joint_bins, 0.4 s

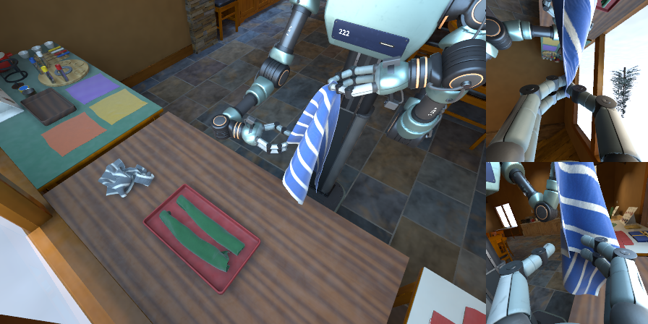R joints 21 6 61 97 -112 0, 446 -66 1134, -32 95 7, 94 33 -12, 39, tips 0 -28 145, 12 29 146, -12 29 146. L joints 25 0 132 66 -107 -114, 443 33 1381, 24 -88 -42, 97 26 1, 0, tips 0 3 143, 12 -2 144, -12 -5 145. Torso joints 931. Base. Camera 978 168 1724, -49 -38 -78, -61 79 0

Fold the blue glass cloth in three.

120 122 143 124 136 135 62 128 129 129 128 127 129 128 128 129 128 128 128 128 128 128 0 128 128 128 128 128 128 128 128 128 128 128 128 128
